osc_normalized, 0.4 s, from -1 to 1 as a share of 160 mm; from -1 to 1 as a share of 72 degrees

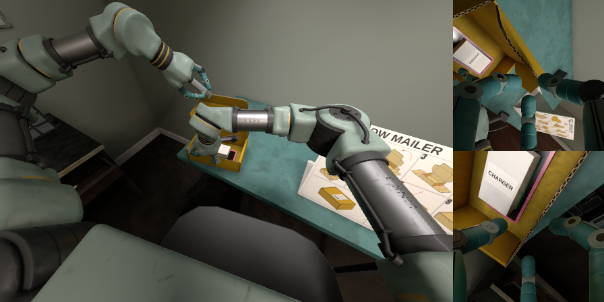R 445 213 87, 29 23 -93, -96 7 -28, 54, tips 0 -35 147, 30 18 146, -31 18 147. L 540 236 285, 47 -46 -75, 85 0 53, 22, tips 0 21 146, 15 -9 145, -15 -9 145. Base. Head 17 49. Camera 100 28 541, 63 19 -76, 30 -96 0

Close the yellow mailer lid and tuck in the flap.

[0.038, -0.001, -0.100, 0.000, 0.000, 0.000, 0.24, 0.000, 0.000, 0.000, 0.000, 0.000, 0.000, 0.000, 0.000, 0.000, 0.120, -0.002, -0.164, 0.003, 0.005, 0.000, 0.58, 0.000, 0.013, 0.002, 0.035, -0.025, 0.015, -0.036, -0.019, 0.015, 0.000, 0.000, 0.000, 0.000, 0.000]
